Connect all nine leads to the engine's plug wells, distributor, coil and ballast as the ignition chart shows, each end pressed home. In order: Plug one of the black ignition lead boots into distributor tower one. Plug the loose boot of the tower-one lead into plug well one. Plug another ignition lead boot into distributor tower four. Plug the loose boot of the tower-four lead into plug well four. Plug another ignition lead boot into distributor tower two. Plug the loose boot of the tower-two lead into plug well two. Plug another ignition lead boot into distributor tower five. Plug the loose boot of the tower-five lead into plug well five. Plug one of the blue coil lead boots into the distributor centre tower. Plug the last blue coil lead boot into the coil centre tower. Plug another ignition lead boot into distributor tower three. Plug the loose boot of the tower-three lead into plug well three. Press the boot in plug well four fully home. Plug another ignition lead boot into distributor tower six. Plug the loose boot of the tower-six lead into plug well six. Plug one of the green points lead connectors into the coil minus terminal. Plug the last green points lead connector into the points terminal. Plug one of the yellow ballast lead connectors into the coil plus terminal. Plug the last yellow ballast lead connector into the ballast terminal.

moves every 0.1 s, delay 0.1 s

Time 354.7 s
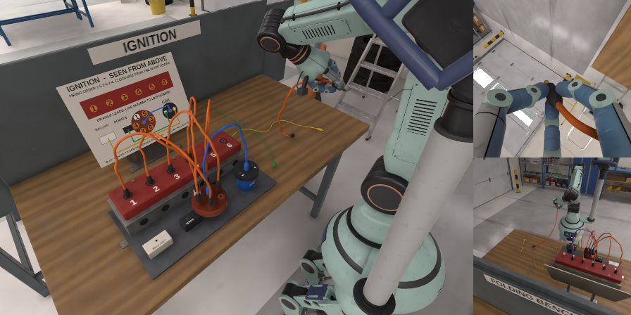C544 R572597420578562509469525592011t500487646i512506647m488507646e588534363

R478531459501500509500
R478532459501500510500
R477532461501501510500
R475532463501501512500
R472532466501500514500
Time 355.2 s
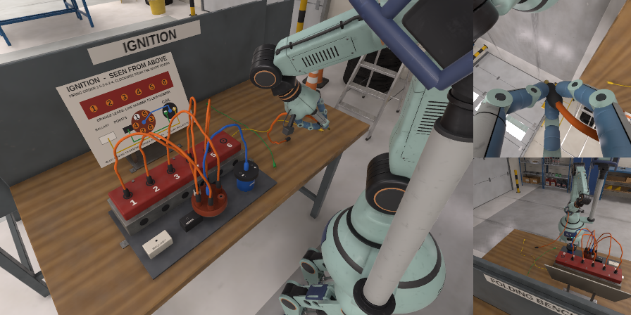C544 R558617396566574513465516592011t500487646i512506647m488507646e591534363

R467531471502499516500
R462531476502498517500
R458528482502497518500
R454525487502497520500
R451521490502496521500
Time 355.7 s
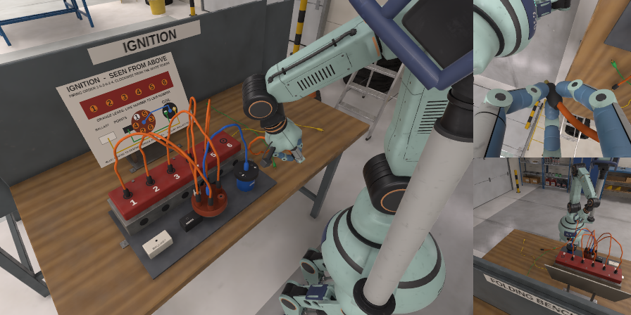C544 R540632384545587519459502591011t500487646i512506647m488507646e587535364

R450517493501494520500i479491487m519488488
R447515496501493520500
R446513497501493519500
R447512497501493519500
R449514497501492519500
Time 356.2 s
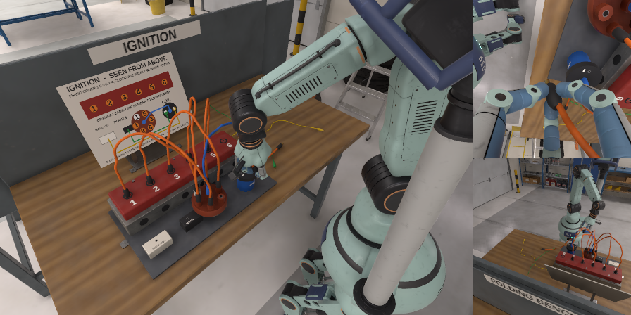C544 R509643380508597524452482586011t500487646i511507646m487506647e577536364

R453521497501492517500
R462528497500494513500
R476530499499496508500i482490488
R490528501
R497517502i482489489m521490487
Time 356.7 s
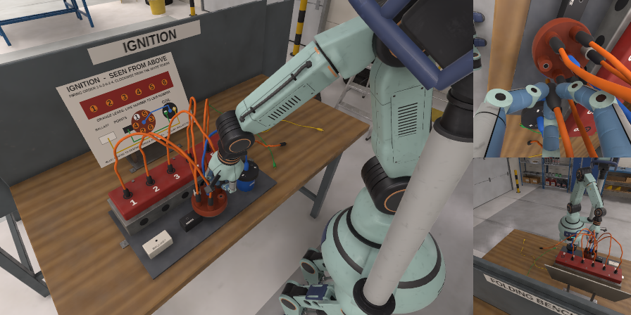C544 R489656379484596524449471581011t500487646i511507646m486506647e564540364

hold
hold
hold
Rm522490486
hold
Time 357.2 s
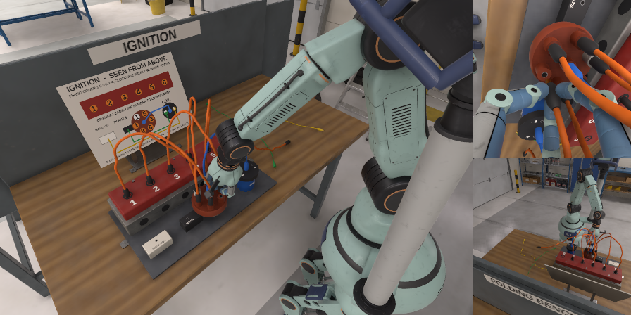C544 R489659379483596524449471581011t500487646i511507646m486506647e563541365

hold
hold
hold
hold
hold
hold
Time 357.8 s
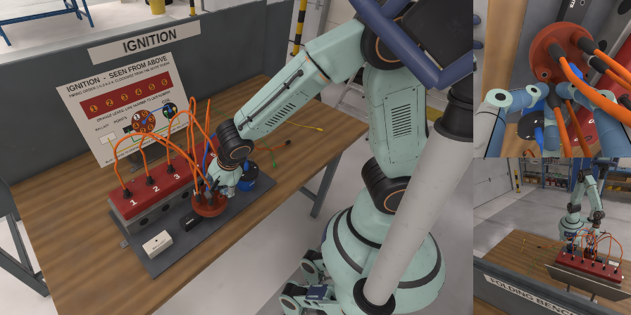C544 R489659379483596524449471581011t500487646i511507646m487506647e563541365

hold
hold
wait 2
Rt499513493i482489488m522491486
hold
hold
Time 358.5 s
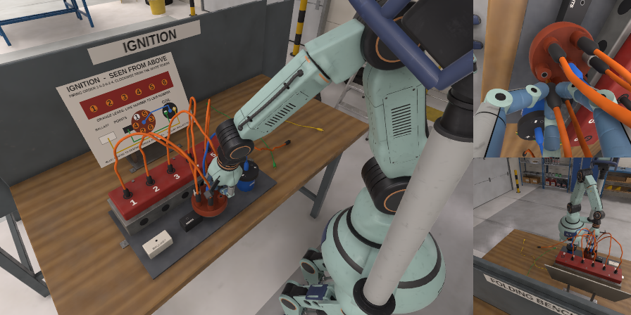C544 R489659379483596524449471581011t500487646i512507646m487507647e563541365

hold
hold
hold
hold
hold
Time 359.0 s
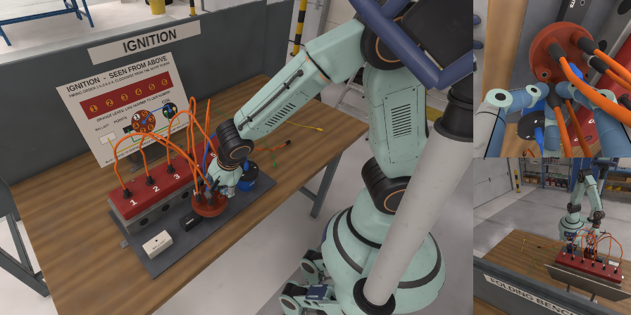C544 R489659379483596524449471581011t500487646i512506646m487507647e563541365

hold
hold
R500503500502500498500
R500506500503500497500
R499507499503500496500
R499506500503500496500m520489488
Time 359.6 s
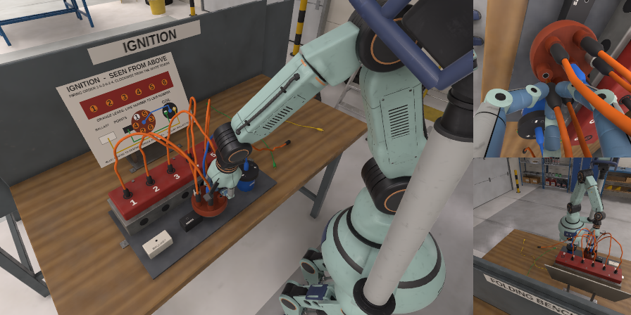C544 R489661379486595527448470580011t500487646i512506646m488507647e561541364

R500506500
R500505500
R500504500
R500505500
R500504500
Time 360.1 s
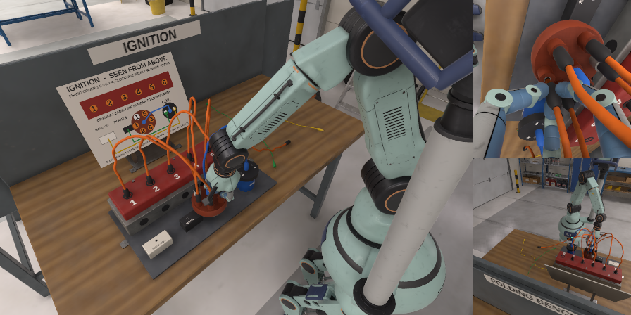C544 R489663379489595529447470579011t500487646i512506646m487507647e558543364

R500503500
hold
hold
R500501500
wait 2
R500504500
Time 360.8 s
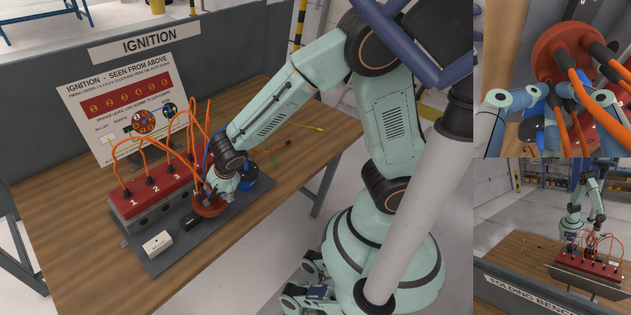C544 R489664379488595529447470579011t500487646i512506646m487507647e557543364

R500507500
R500508500
R500508500
R500508500
R500510500
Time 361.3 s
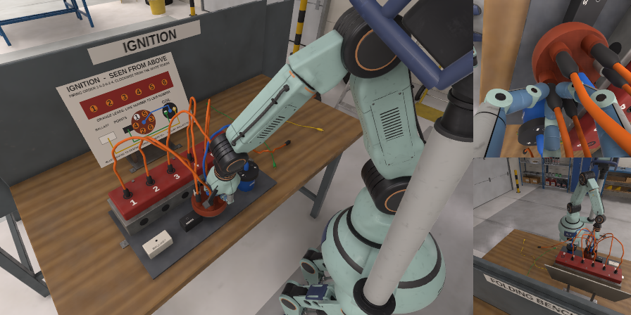C544 R489666379488595529447470579011t500488645i511507646m487507647e555544364

R500512500
R500512500
hold
hold
hold
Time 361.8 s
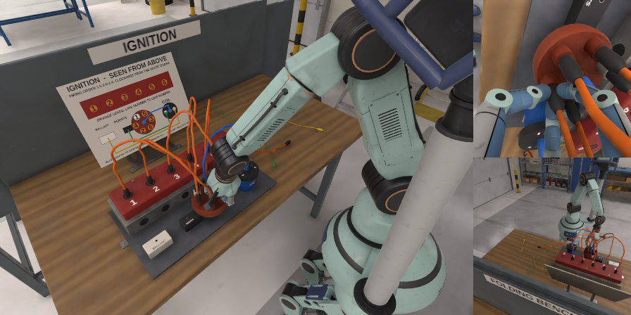C544 R489668379488595529447469579010t500490644i511508646m487508647e554545364

R500505501
R500502501
R499500501
R500498501
R500498500
hold
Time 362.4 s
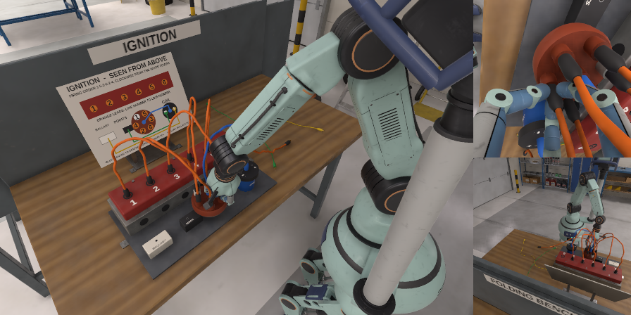C544 R489668379489595529447470579011t500489645i512507646m487507647e555544364

hold
Rt500510495i483490489m518490488
Rt500502498i492495495m509495494
Rt500493501i503501499m498501498
R500499500t500490502i507504501m494504500
Rt500490502i507504501m494504500
Rt500495501i506504501
Rt500499500i504503500m498501500
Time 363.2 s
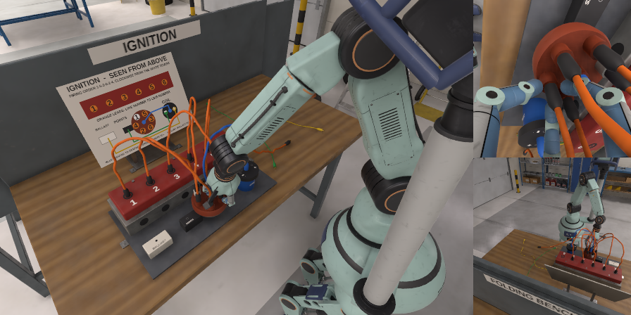C544 R489667379489595529447470579027t500478647i518511647m481510647e555544364

Ri503502500
R501497498m501500500
R502493496i501500500
R504488493i500499500
R505482489i499499500
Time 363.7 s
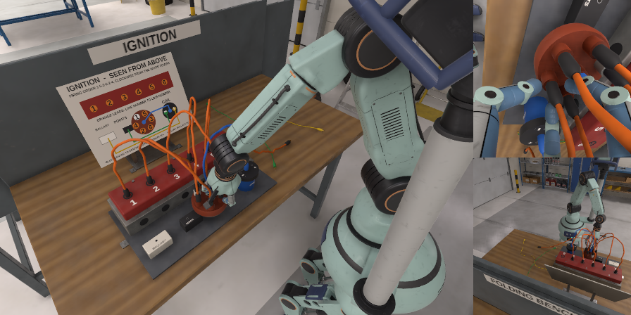C544 R490664378489595529447470579030t500478647i522513647m481511647e557543363

R506477487i498499500
R507476487i498498500
R506482490
R503492495i499496499
hold
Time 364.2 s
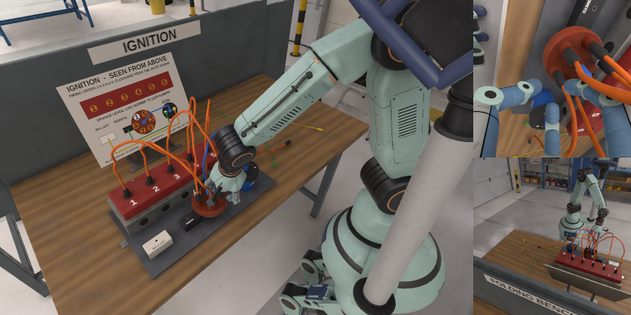C544 R492655373489595529447470579028t500478647i519513647m481511647e565540362

Ri500496499
hold
hold
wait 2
R504487493500499500500t500493500i508502500m493504500
R509474488500497499500i509502500
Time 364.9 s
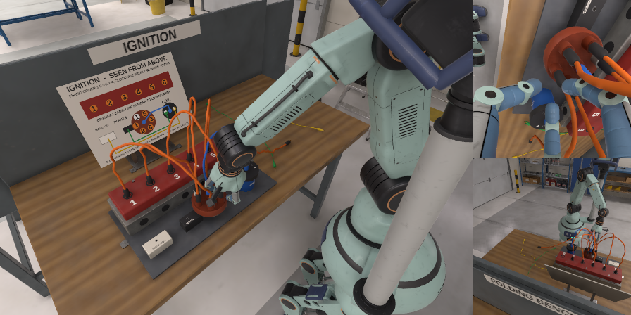C544 R493653371489595529447470579030t500476647i520511646m480512647e567539362

R514471491498492496500i509503500
R517475498495487494500i503503500
R519484508495484493500i499502500
R520492515495483493500
R522499522496483494500
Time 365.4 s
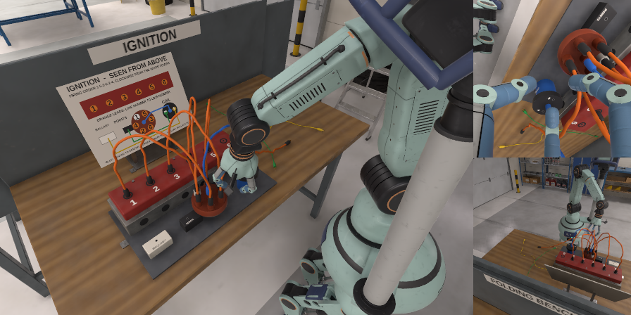C544 R501642371492598521429480567043t500471647i527515646m474515647e579536363

R523504527497483494500
R526507531498483494500
R527509533499482495500
R527510534499482496500
R528511535500482496500
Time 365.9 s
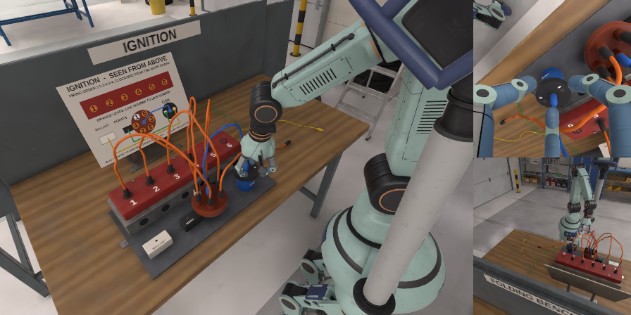C544 R517646388496599512408491538043t500471647i526515646m474515647e588534363

R528511537500482496500
R525510537501482496500
R523509539501482496500
R521509541501482496500
R519509544501482495500
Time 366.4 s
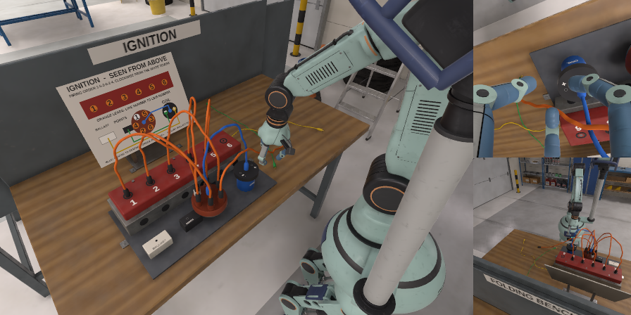C544 R529651407498599510400497508043t500471647i526515646m474515647e588534363

R517508544501482495500
R517509545500482496500
R516509545500482496500
R515510543500481496500
R514512542500481496500
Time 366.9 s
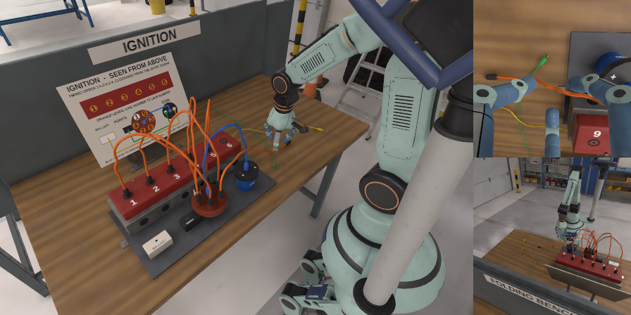C544 R540656433501600508405504470043t500471647i526515646m474515647e578538375

R515514540499482497500
R514515537499482498500
R514517536499482498500
R514519535499482498500
R515522534498481498500
